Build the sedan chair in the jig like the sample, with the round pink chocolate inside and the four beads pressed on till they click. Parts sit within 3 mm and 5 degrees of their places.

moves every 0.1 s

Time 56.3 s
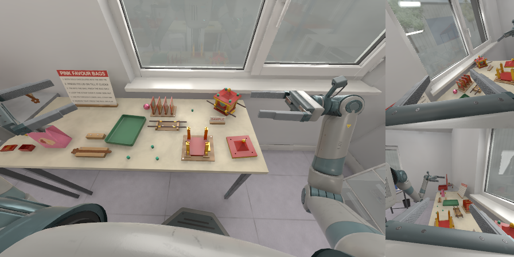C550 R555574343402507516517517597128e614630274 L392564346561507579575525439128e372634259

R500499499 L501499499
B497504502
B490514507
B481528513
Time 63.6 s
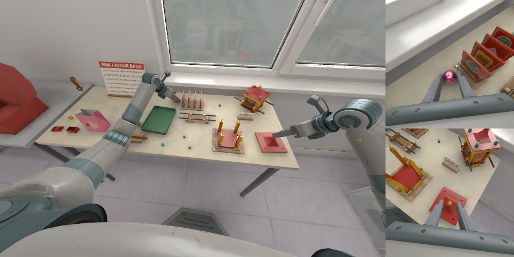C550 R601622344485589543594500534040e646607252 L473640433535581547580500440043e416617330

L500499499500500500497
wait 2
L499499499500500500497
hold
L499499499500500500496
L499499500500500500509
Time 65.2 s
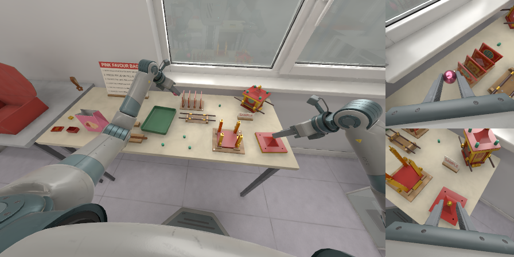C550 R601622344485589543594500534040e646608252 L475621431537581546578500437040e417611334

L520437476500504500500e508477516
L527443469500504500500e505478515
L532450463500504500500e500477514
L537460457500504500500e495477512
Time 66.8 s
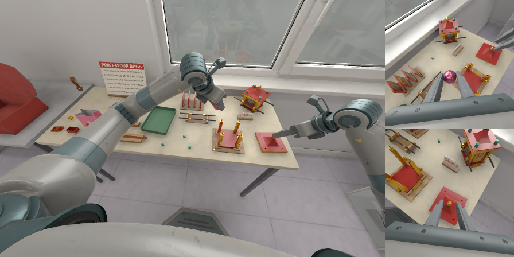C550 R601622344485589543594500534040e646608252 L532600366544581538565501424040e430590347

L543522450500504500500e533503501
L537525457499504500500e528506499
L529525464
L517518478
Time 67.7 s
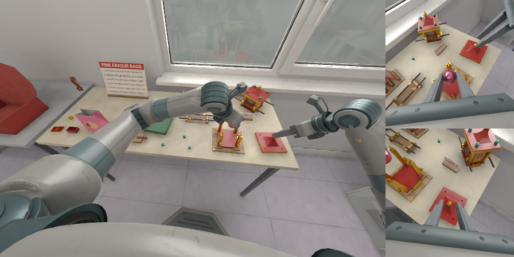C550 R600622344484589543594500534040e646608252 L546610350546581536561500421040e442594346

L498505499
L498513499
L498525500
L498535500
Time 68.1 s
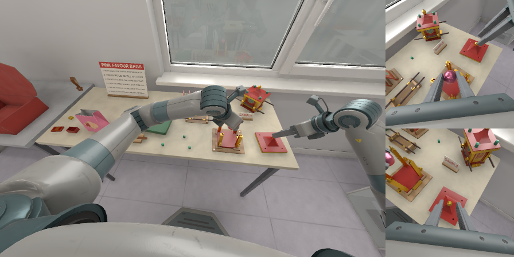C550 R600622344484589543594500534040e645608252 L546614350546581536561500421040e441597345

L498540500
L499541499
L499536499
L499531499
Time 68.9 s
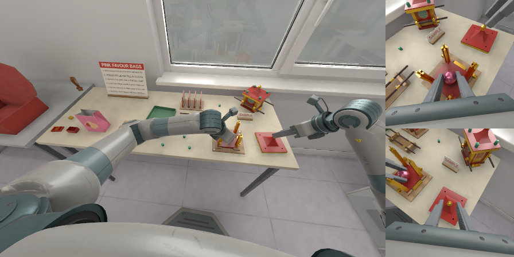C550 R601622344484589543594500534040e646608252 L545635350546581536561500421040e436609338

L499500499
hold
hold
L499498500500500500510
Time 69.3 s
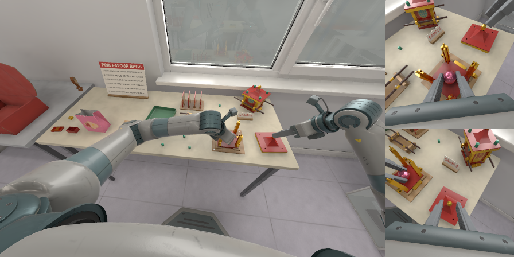C550 R601622344484589543594500534040e646608252 L545635350546581536561500421040e435609338

L499498500500500500509
hold
hold
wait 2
L493488494
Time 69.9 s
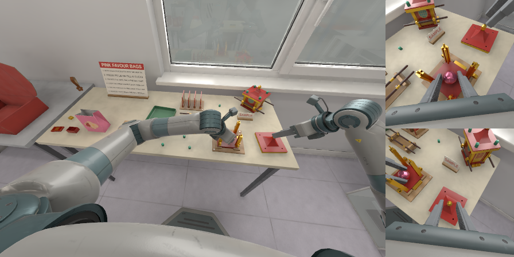C550 R600622344484589543594500534040e646608252 L545635351546581536561500421049e435609338

L486476489
L480466484
L478462485
L477460495500496500500
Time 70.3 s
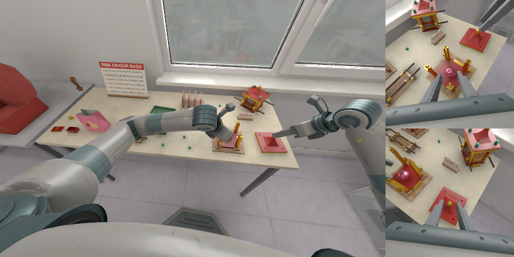C550 R600622344484589543594500534040e646608252 L539624346546581536561500421049e434606340

L475459510499492501500e492465517
L473465529499487501500e485458519
L471471546499484501500e480461516
L470479556499483501500
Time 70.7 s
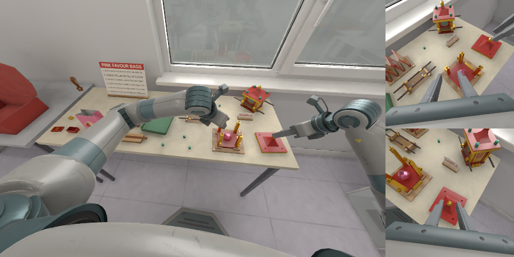C550 R601622344484589543594500534040e646608252 L530612357539582542573500431049e429593346

L470483561499483500500
L471488562499483500500
L471490563500482500473
L472493564500482501500
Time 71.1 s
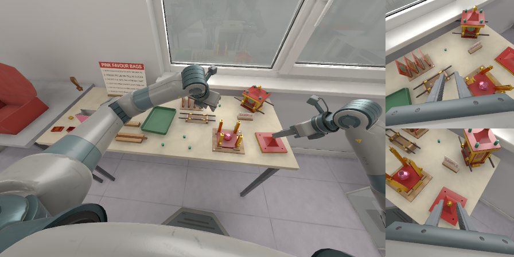C550 R601622344484589543594500534040e646608252 L522609376531583547584499445031e424588348

L472495564500482501500
L472498564500482501500
L472501563500483500500
L473506562500483500500
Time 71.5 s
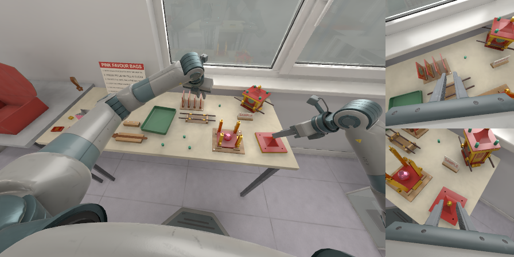C550 R601622344485589543594500534040e646608252 L511608402518584551594500467022e422584349

L474511560500483500500
L479518552500484501500
L484523540500486501500
L491518523
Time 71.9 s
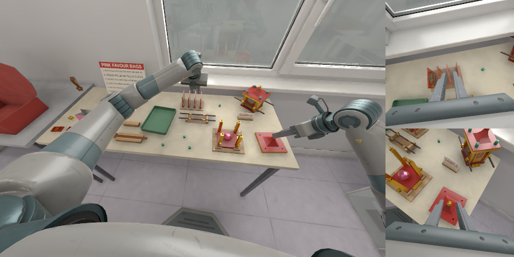C550 R601622344485589543594500534040e646608252 L505615419508585553599500485022e425583349

L495510510501496500500
hold
hold
hold
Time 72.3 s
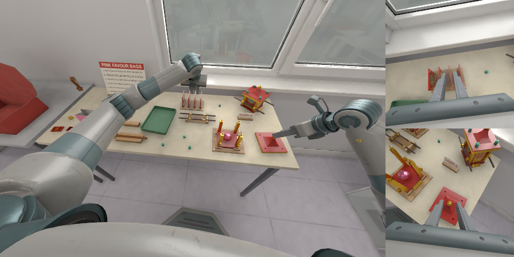C550 R601622344485589543594500534040e646608252 L504616421507584554599500487022e426584349

hold
hold
L500509501
L500519503
L500525505
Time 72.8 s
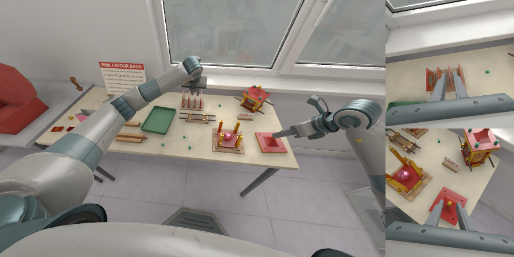C550 R601622344484589543594500534040e646608252 L504620422507584554599500487022e426585349

L500522505
L500514503
hold
L499501500
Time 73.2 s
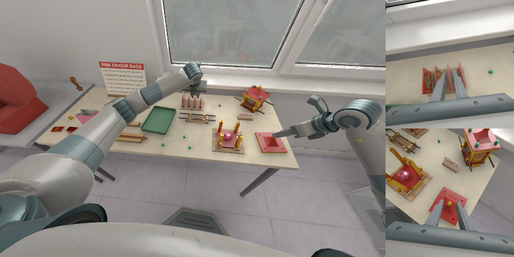C550 R601622344484589543594500534040e646608252 L505625423507584554599500487022e427588348

hold
L498499499500499500478
L499499499
hold
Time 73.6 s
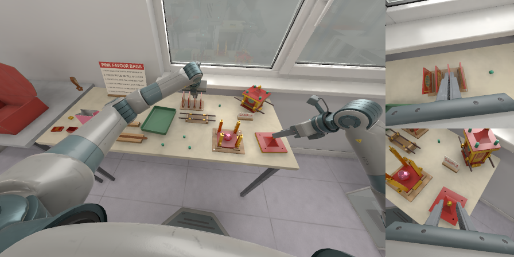C550 R601622344484589543594500534040e646608252 L505625423506584554599500488003e427588348

hold
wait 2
L499484499
L500468497
L503451490
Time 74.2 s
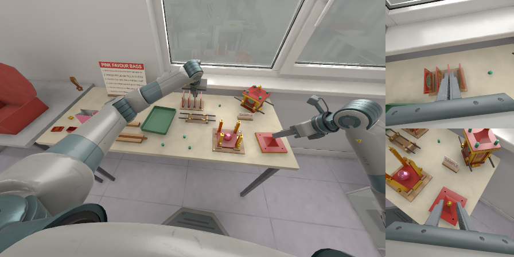C550 R601622344484589543594500534040e646608252 L505621423506584554599501488003e427586349

L508445480
L513446467e506470509
L517450457e506463510
L521457449e504455510
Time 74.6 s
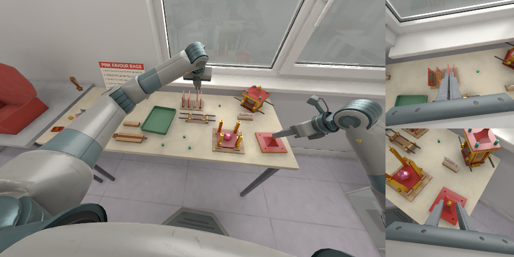C550 R601622344484589543594500534040e646608252 L509603413507584554599500488003e429576352

L523462445e504450509
L524468442499501500500e508444508
L524473440e511441506
L525478438e515439503
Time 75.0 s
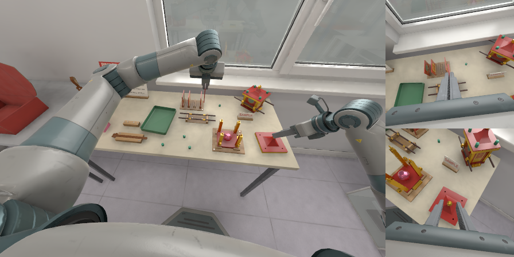C550 R601622344484589543594500534040e646607252 L517591394507583555599500487003e431557355

L526481437e522437500
L526486435e526442498
L526492435e532446495
L526503435e539460494
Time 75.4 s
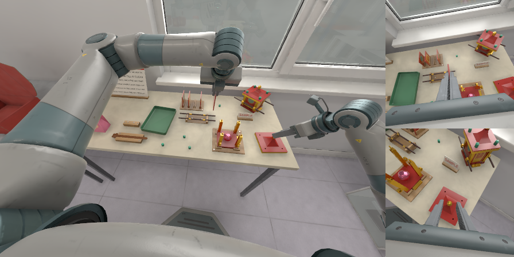C550 R601622344484589543594500534040e646608252 L526586372507584554599500487003e439537354

L525513439e542471493
L520525451e536485495
L513532467e526500498
L506526482e515507500
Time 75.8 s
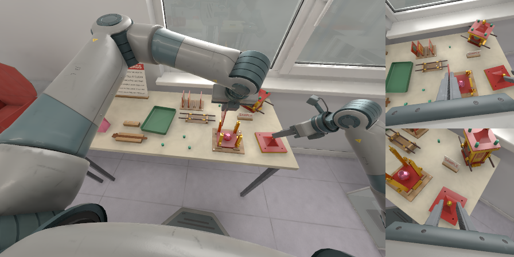C550 R600622344484589543594500534040e645608252 L533593355507584554599501487003e451529352

hold
hold
hold
L499499499
hold
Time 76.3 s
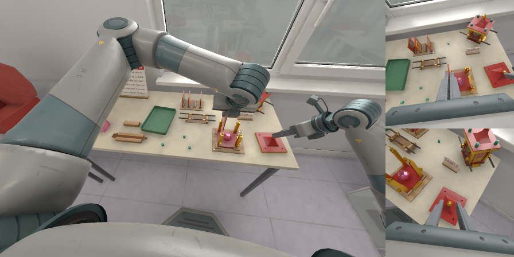C550 R600622344484589543594500534040e645608252 L534597353507584554599500487003e453531352

L499503499
L499507499
L499510499
L499511499
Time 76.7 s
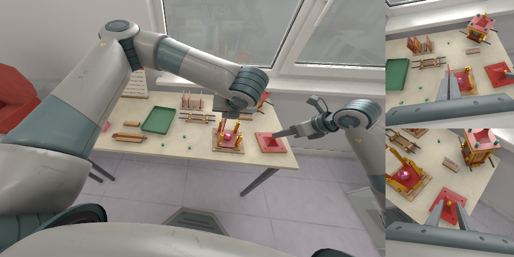C550 R600622344484589543594500534040e645608252 L534599353507584554599500487003e453532352

L499510499
L499509499
L499506499
hold
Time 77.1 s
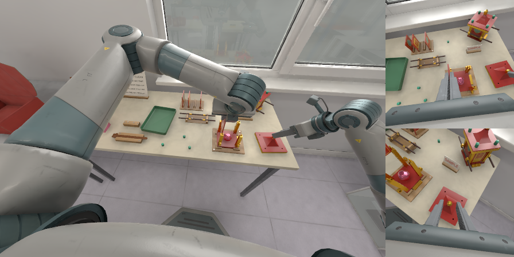C550 R600622344484589543594500534040e645608252 L534602353507584554599500487003e454535353

hold
hold
L499507499
L499516499
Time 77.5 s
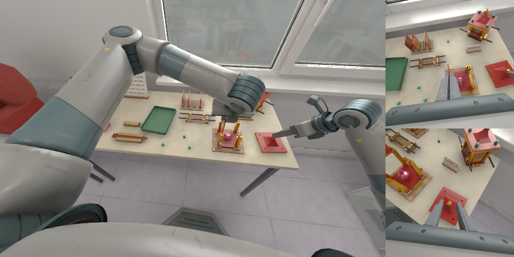C550 R600622344484589543594500534040e645608252 L534603353507584554599500487003e454535353

L499527499
L499532499
L499533499
L498531499e503520501
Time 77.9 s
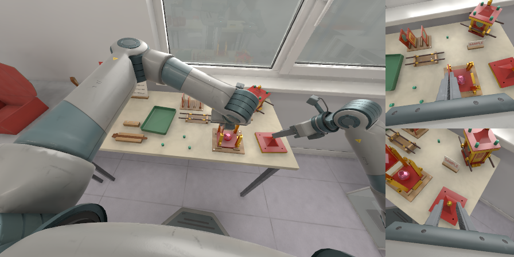C550 R600622344484589543594500534040e645608252 L534614353507584554599500487003e455543354

L499525499
L499518499
L499512499
L499508499
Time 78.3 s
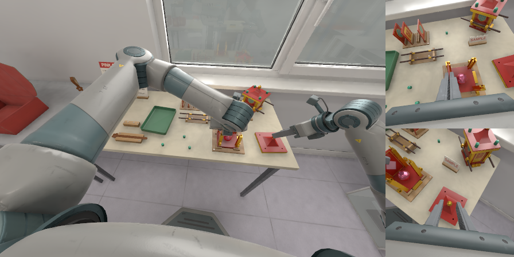C550 R600622344484589543594500534040e645608252 L534621353507584554599500487003e455547354

hold
L499501499
hold
hold
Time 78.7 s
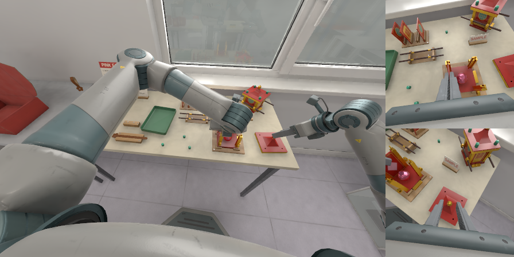C550 R600622344484589543594500534040e645608252 L534622353507584554599500487003e456548354

L499500500500500500517
hold
hold
hold
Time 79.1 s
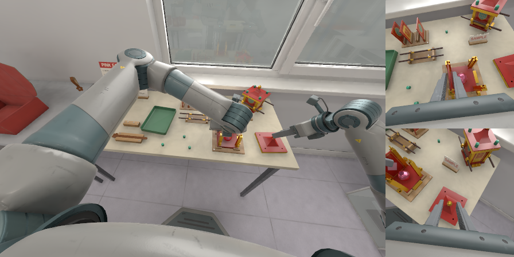C550 R600622344484589543594500534040e645608252 L534623353507584554599500487020e456548354

hold
hold
L498486491
L496473485
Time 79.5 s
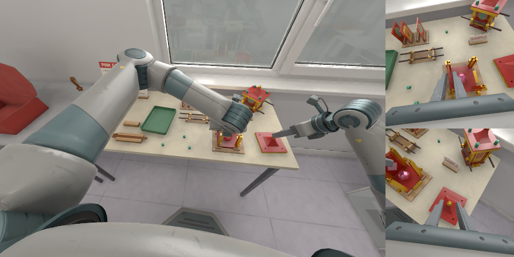C550 R600622344484589543594500534040e645608252 L534622352507584554599500487020e456548354

L492458489
L487454503500500500503e484469499
L478459525e466471500
L471470542e452481501
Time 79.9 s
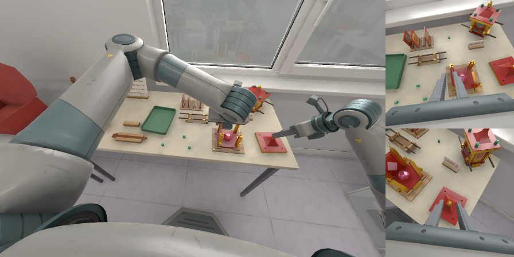C550 R600622344484589543594500534040e645608252 L530608353507584554599500487023e450538354

L466482555e447490500
L465491559
L465498561
L465502561
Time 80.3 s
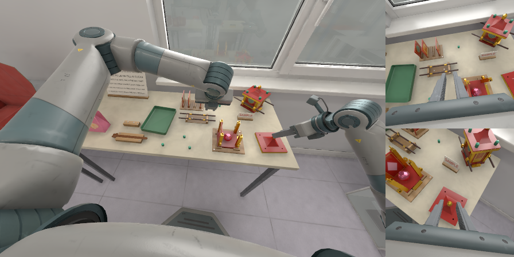C550 R600622344484589543594500534040e646608252 L519603372507585553599500487023e432536354

L466505561
L466507561e467511496
L466510560e472511496
L466512560e475512496
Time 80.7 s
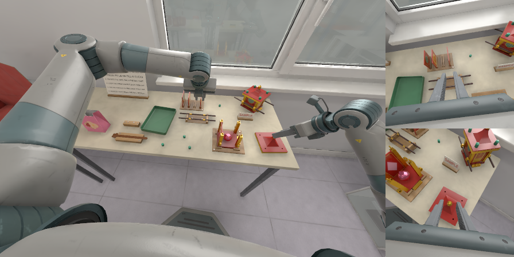C550 R601622344484589543594500534040e646608252 L508606394507585553599501487023e419539353

L467515560501499499500e481513497
L469517559
L473520553
L478521543
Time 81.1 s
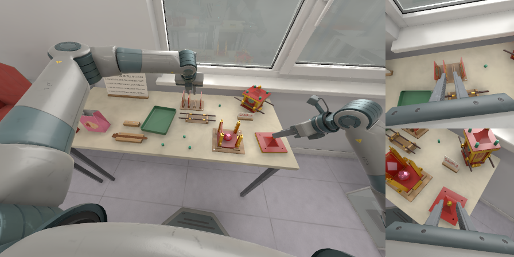C550 R601622344485589543594500534040e646608252 L498612415507585553599500488023e414544352

L486516526
hold
L498501502
hold
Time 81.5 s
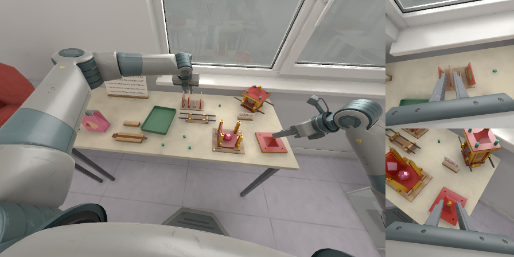C550 R601622344485589543594500534040e646608252 L495616422507584553599500488023e413547352

L500499499500500500500
hold
L500501499
L500509502
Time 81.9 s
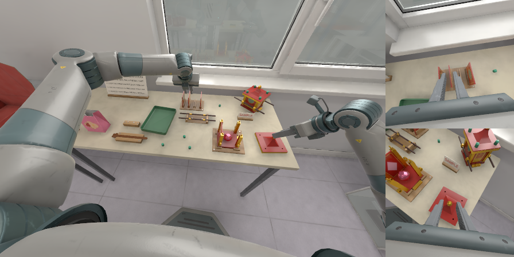C550 R601622344484589543594500534040e646608252 L495616422507584553599500488023e413547352

L500518504
L500523505
L500522505
L500514503
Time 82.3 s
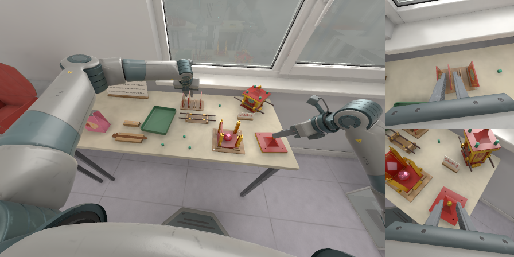C550 R601622344484589543594500534040e646608252 L495624424507584553599500488023e414552352

hold
L500501499
R499499499
L499499499500500500477
L499499500
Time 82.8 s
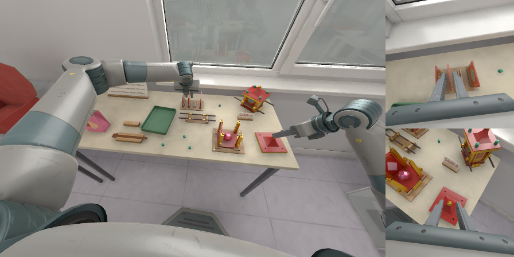C550 R601622344485589543594500534040e646608252 L495625424507584553599500488014e415553352

hold
hold
hold
hold
L499484499
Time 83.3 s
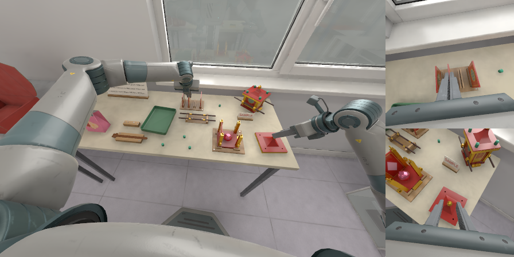C550 R601622344484589543594500534040e646608252 L495625424507584553599500488003e415553352

L501469497
L507454489e503472500
L516451479
L525454467
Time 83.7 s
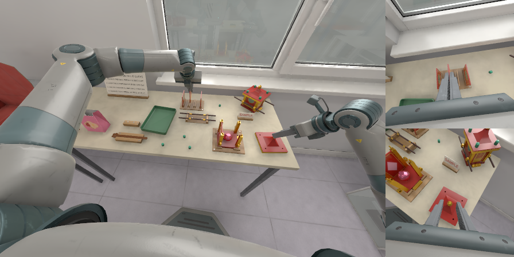C550 R601622344485589543594500534040e646607252 L499610420507584554599500487003e415545352

L532461459
L537469453
L540475451
L541480449
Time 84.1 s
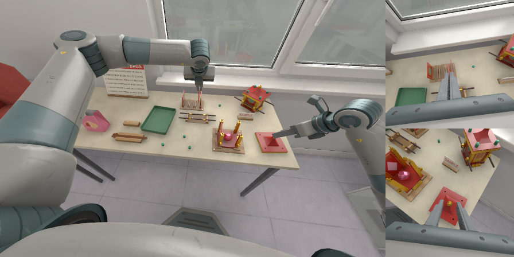C550 R601622344484589543594500534040e646607252 L512600404507584554599500488003e422537353

L541483448e536486503
L542485447e539485502
L542488447e542486501
L542490447
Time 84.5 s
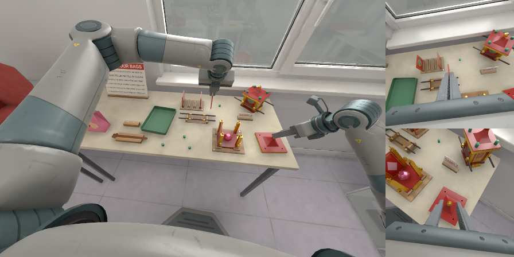C550 R600623344484589543594500534040e646608252 L526595386507584554599500488003e435532353

L542492447
L542494447
L542495447
L542497446
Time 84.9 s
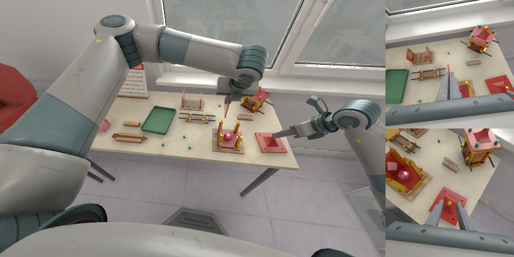C550 R600623344485589543594500534040e645608252 L541594367506584553599500488003e452529352

L542500447
L537506453e549500489
L530510461
L518508475
